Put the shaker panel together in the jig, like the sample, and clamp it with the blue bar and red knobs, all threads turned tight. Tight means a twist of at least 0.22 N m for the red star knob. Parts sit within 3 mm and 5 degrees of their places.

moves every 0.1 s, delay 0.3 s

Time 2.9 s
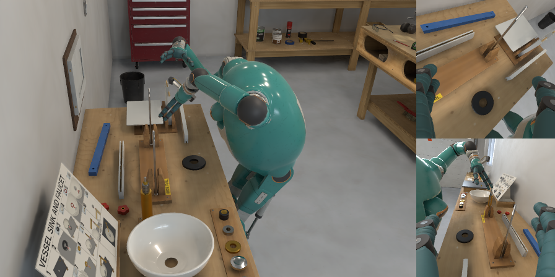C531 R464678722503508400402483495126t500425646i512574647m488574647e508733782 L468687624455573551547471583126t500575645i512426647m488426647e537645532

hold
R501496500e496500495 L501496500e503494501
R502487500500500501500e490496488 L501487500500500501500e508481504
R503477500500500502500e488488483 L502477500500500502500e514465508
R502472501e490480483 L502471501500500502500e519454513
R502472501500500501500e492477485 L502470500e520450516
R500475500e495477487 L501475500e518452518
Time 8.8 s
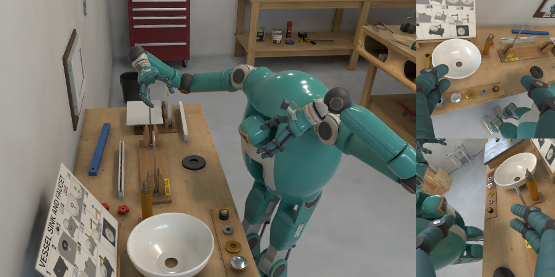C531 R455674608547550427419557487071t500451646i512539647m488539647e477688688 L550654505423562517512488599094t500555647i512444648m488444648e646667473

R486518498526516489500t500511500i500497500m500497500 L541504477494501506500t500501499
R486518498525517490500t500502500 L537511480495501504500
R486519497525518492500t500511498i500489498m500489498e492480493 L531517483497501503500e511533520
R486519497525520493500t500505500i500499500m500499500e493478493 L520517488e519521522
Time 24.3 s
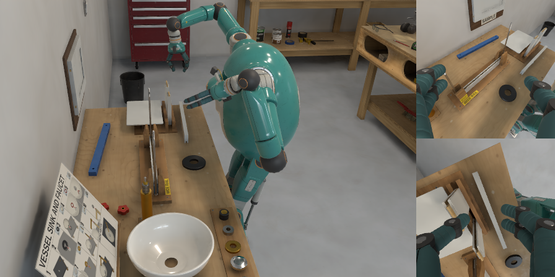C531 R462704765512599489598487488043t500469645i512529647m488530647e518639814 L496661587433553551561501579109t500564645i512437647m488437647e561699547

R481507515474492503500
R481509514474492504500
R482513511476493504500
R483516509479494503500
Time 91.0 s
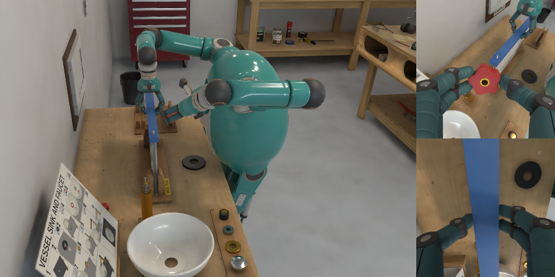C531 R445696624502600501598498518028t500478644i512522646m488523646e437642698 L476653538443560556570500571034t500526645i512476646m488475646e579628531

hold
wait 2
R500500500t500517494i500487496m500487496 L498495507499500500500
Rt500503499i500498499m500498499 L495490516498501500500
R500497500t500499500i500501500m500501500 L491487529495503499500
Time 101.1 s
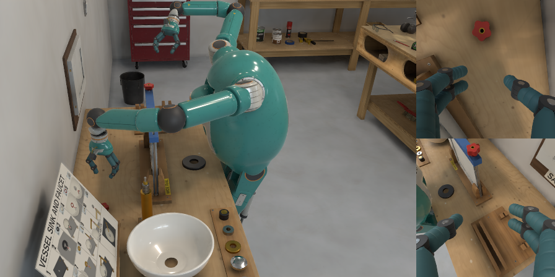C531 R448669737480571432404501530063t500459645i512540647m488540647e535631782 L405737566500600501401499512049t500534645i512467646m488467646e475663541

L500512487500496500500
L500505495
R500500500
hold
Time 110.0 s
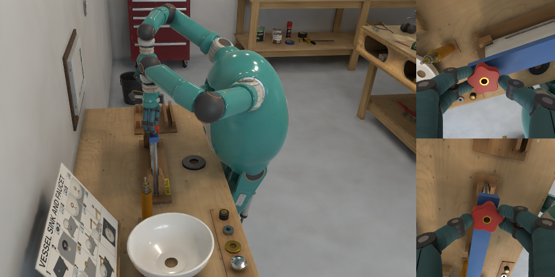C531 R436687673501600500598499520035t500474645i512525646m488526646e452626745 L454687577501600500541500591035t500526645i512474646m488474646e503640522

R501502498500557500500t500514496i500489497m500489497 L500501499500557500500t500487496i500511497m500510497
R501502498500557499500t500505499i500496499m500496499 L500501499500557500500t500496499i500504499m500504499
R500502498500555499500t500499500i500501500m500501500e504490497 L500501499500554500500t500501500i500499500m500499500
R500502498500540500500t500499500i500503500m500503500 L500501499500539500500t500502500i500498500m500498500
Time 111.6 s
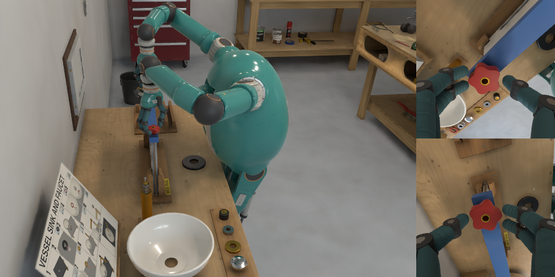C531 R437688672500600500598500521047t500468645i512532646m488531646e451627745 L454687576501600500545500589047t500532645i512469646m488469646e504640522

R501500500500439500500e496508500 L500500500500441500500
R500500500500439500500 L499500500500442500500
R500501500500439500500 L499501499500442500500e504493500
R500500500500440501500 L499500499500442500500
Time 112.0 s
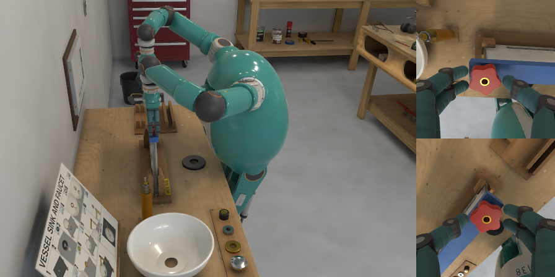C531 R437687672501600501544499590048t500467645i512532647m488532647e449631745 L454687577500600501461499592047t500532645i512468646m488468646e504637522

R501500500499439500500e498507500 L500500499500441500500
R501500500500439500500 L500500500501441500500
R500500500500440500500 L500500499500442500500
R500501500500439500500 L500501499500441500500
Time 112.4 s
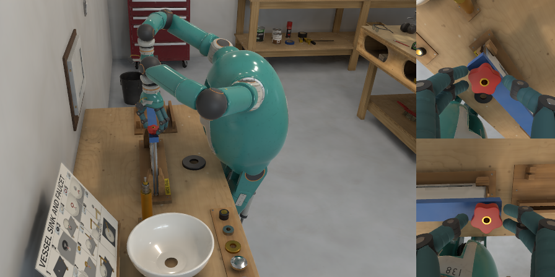C531 R437687672500600501458499591048t500467645i512532647m488532647e448635745 L453687576499600501405499531047t500532645i512468646m488468646e506635522

R500501501500439500500e497508501 L500500499500441500500e502494501
R500501501500439500500 L500500499500442500500
R500500500500440500500 L501500500500442500500
R500499500499440500500e498508500 L501500500500441500500
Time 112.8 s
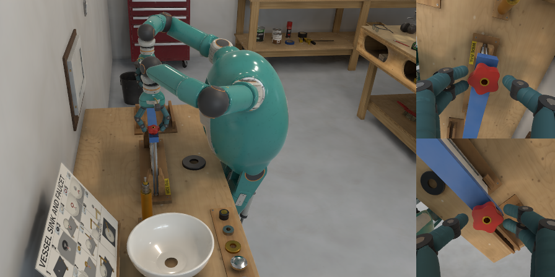C531 R437687672500600501403500524048t500467645i512532647m488532647e447639745 L453687576498600501415499448047t500532645i512468646m488468646e507633522

R500500501500439500500t500504501i500496500m500495500 L501500500501441500500t500497500i500504500m500504500
R499500501500439500500i500495500m500494500 L501500500501442500500t500496500e502494502
R500501500500443500500t500505500i500495500m500494500 L501500500500446500500i500504500m500504500
R500500500500464500500t500502500i500498500m500499500 L500500500500465500500t500496500i500504500m500504500
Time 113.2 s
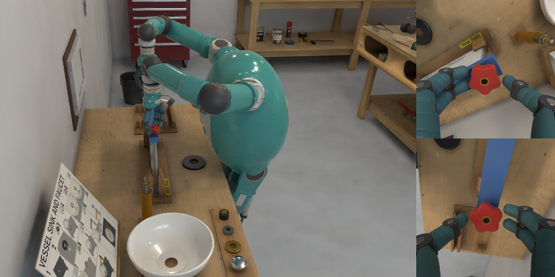C531 R437687672500600501420501440048t500467645i512532647m488532647e445642745 L453687576498600499484499401047t500532645i512468646m488469646e507631523

R500501500500486500500t500509498i500494499m500494499 Lt500499500i500501500m500501500
Rt500517494i500487496m500486496 Lt500490497i500508498m500507498
Rt500523491i500483495m500481494 Lt500480493i500516495m500515495
Rt500520493i500486496m500484495 Lt500474489i500522493m500521493
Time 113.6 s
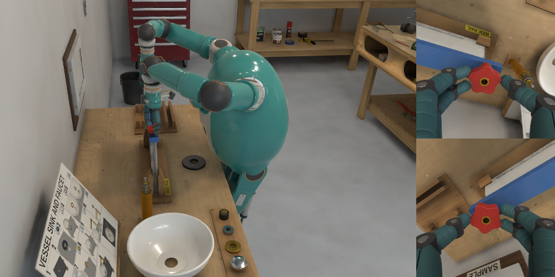C531 R437687673500600501474501403039t500472646i512527647m488527647e445645745 L454687576498600499545500411038t500528645i512472646m488473646e508630523

Rt500519494i500487497 Lt500475490m500519494
R500500499500513500500t500517495i500489497m500486496 L500500500500513500500t500480493i500518495m500516496
R500500499500537500500t500516495e502492501 L499500500500536500500t500484495i500515496m500513497
R500500499500554500500t500515496i500490498m500487497 L499500500500553500500
R500500499500559500500i500491498m500488497 L499500500500559500500m500512497e499502500
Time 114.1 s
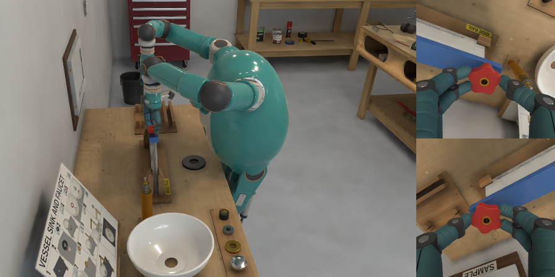C531 R437688673500600501472501404034t500474645i512525646m488526646e445645745 L454687576498600499543500410034t500525644i512474646m488475645e508630523

R500500500500559499500t500514496 L499500500500560500500
R500500500500560499500i500492498 L499500500500560500500t500485495i500514496
R500500499500560500500t500513496m500489497e503490500 L499500500500559500500t500482494i500516496m500513496
R500500500501559500500i500493498 L499500501499559500500t500485496i500514497m500511497
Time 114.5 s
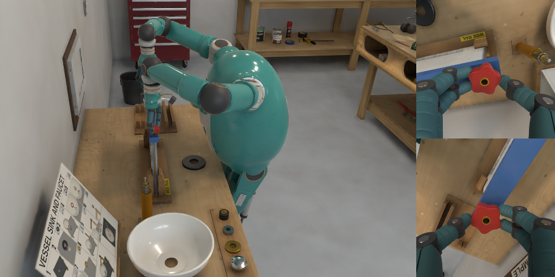C531 R437688672500600501414500450035t500473645i512525646m488526647e446641745 L453687576498600500469500405034t500526644i512474646m488475646e508632523

R500500500500559500500t500512496m500490497 L500500501500560501500
R500500500500560500500t500512497e503490500 L500500501500560500500e499503499
R500500500500560499500 L500500501500560500500
R500500500500559499500 L500500501500560500500t500486496i500512497m500510498
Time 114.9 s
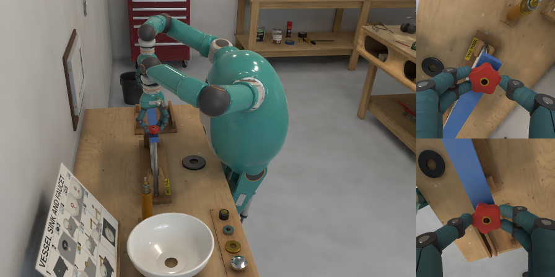C531 R437688672500600501406500534035t500473645i512525646m488526647e447637745 L453687576499600501407499462035t500526645i512473646m488475646e506634522

R500500500500560500500t500513496i500491498m500488497e504490500 L500500501500560500500t500487496m500509498
R500500500500560500500 L501500501500559501500t500488496i500511497
R500500500500560500500 L501500500500560501500t500488497
R500500500500560499500 L501500500500560500500t500489497m500509498e498503500
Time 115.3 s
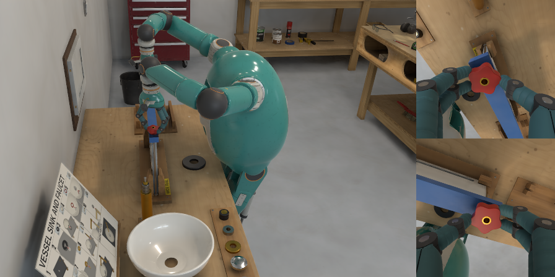C531 R437688672501600501466499594035t500473645i512525646m488526646e448633745 L453687576500600502412499547035t500526645i512473646m488474646e505636522

R501500500500560500500 L501500500500560500500
R501500500500559500500e505489499 L501500500500559500500m500508498
R501500499500559500500 L501500500500560500500
R501500499500560500500 L501501500500560500500
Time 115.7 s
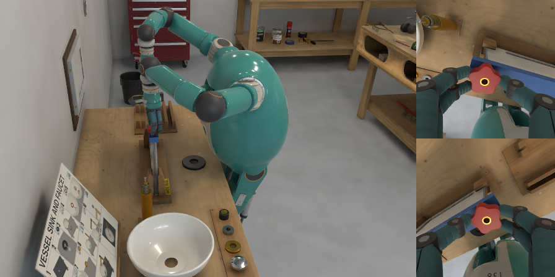C531 R436688672501600501551499586035t500474645i512525646m488526647e450630745 L454687577501600501480499598035t500526645i512473646m488475646e504638522

R501500499500560499500 L501500500500560500500
R501500499500560499500e505489499 L501500499500560500500e499503499
R501500499500559500500 L501501499500560500500t500486496i500512497m500510498
R501500499500560500500 L501500499500560500500t500488496i500511497m500508498
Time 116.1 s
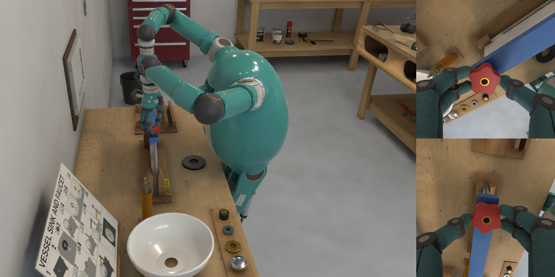C531 R436688673500600501599500516035t500473645i512525646m488526646e452626745 L454687576501600500563500578035t500526645i512473646m488475646e503641522

R500500499500560500500t500506498i500496499m500495499 L500500499500560500500t500494499i500506499m500504499
R500500499500560500500t500501500i500501500m500501500 L500500499500560500500t500501500i500501500m500501500e500504499
R500500498500549500500t500499500i500502500m500502500 L500500499500549500500t500502500i500499500m500499500
R500500499500532500500t500498500i500503500m500503500 L500501499500532500500t500503500i500498500m500497500
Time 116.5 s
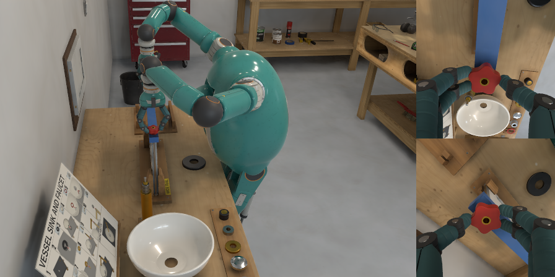C531 R437688673501600501575500434035t500473645i512525646m488526646e454622745 L454687576500600499600500501035t500526645i512473646m488474646e502643521

R500500500500503500500t500497500i500504500m500504500e501498500 L500501500500503500500t500503500i500497500m500496500
R500500500500469500500t500496500i500505500m500504500e499502501 L500500500500469500500t500503500i500497500
R500500500500447500500 L500499501500447500500
R500500500500440500500 L500500501500439500500t500502500m500498500
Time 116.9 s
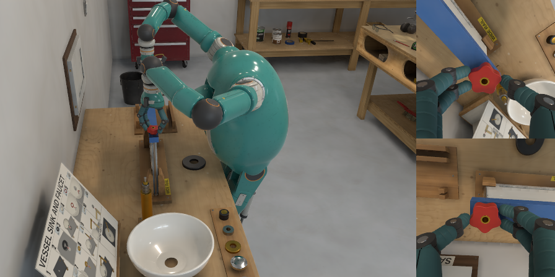C531 R437688672500600501525501403041t500470646i512527646m488528647e454620744 L454687576499600499584500445040t500529645i512471647m488472646e502644521

R499500500499439500500 L500500501500439500500t500502500e502492501
R499500500499439500500 L500500500500440500500
R500500499500439501500e497507501 L500499500500440500500
R501500499500439501500 L499500501500439500500
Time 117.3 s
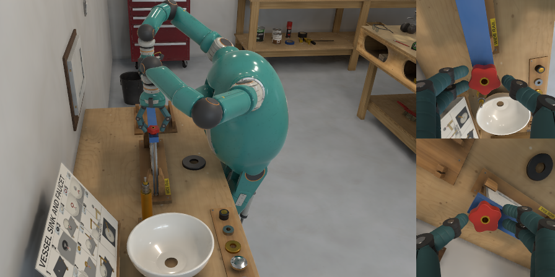C531 R437688672501600501584500447048t500467646i512531646m488531647e453624745 L454687576500600499599500517046t500532645i512469647m488469646e502642522

R500500499500439500500 L499500501500439500500
R500501500500440500500 L500501501501439500500
R500500500500440500500e497507501 L499500500500439500500e504493500
R501500500500439501500 L499499500500440500500
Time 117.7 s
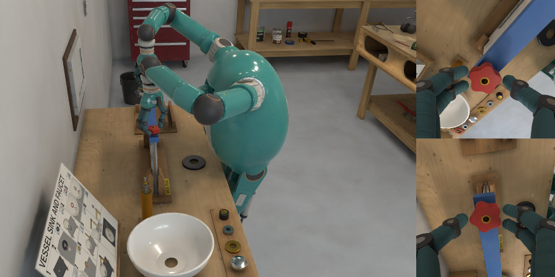C531 R437688672500600500594499533048t500467646i512532646m488532647e451628745 L454687576501600500549500587047t500533645i512468647m488469646e503640522

R501500500500439500500 L500500500500440500500
R500500500500439500500 L500501499500439500500
R500500500500439500500e497507500 L499500499500439500500e504493500
R501500500500440500500 L499500499500440500500
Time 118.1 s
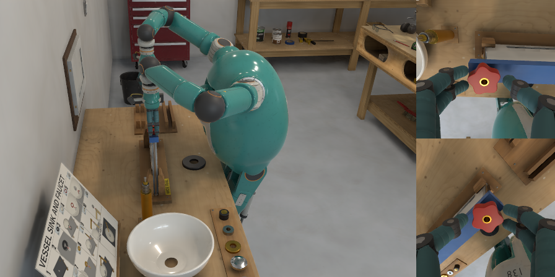C531 R437688672500600501534499594048t500467646i512532646m488532647e449632745 L454687577500600501463499593047t500533645i512468647m488469646e505638522

R501500501500439500500 L500499500500439500500
R500500501499439500500 L500500500500439500500
R500500500499439500500e498508501 L500500499500439500500
R500500500500439500500 L500500499500439500500
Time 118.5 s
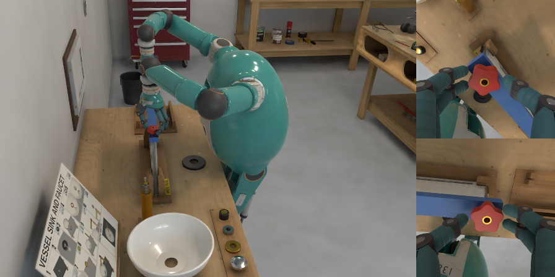C531 R437688672501600501448499585048t500467646i512532646m488532647e448635745 L453687576499600502404499529047t500533645i512468647m488469646e506635522

R500500500500440501500 L500499499500440500500e502492502
R500501501500440500500 L500501499500439500500
R500501501500439500500e498507500 L501500499500439500500
R499500501500439500500 L501499500500439500500
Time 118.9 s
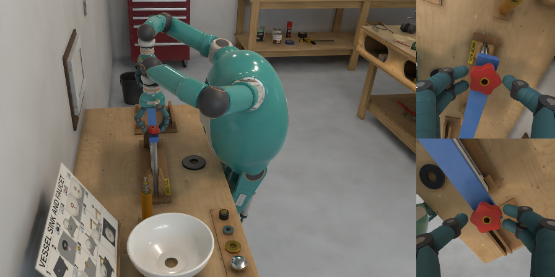C531 R437688672501600501401500512048t500467646i512532646m488532647e446639745 L453687576498600501418499443047t500533645i512468647m488469646e507633523

R500499500500439500500t500505500i500495500m500495500 L501500500501440500500t500496500i500505500m500505500
R500501500500439500500 L500501500501439500500
R499500500499453500500t500505500m500495500 L500500500500453500500t500496500i500505500
R500500500500477500500t500501500i500499500m500499500 L500500500500476500500t500496500i500501500m500499500
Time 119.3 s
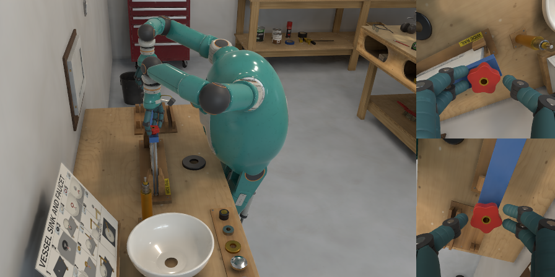C531 R437688672500600501428501430048t500467646i512531646m488531647e445643745 L454687576498600499493499400047t500533645i512469647m488469646e507631523

R500500500500494500500t500509498i500494499m500493499 L500500500i500503499m500502499
Rt500519494i500487497m500486496 Lt500489497i500510497m500509498
R500500500500500500500t500526490i500481494m500480493 Lt500483494i500516495m500515496
Rt500522491i500485495m500482494 Lt500483494
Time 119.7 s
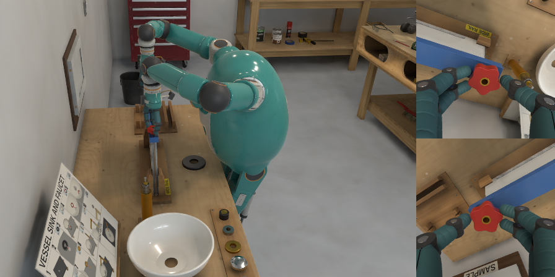C531 R437688673500600501474501403039t500471646i512527646m488527647e445646745 L454687576498600499545500411039t500528645i512472647m488472646e507630523

R500500499500513500500t500517495i500488497m500486496e501494500 L500500500500513500500i500516496m500513497e501497501
R500499499500536500500t500512497i500492499m500489498 L500500500500537500500t500484495i500515496m500512497
R500500499500553500500i500492498 L500500500500554500500t500485496i500514497m500511498
R500500499500559500500t500511497i500493498m500490498 L500500499500558500500t500486496m500510498
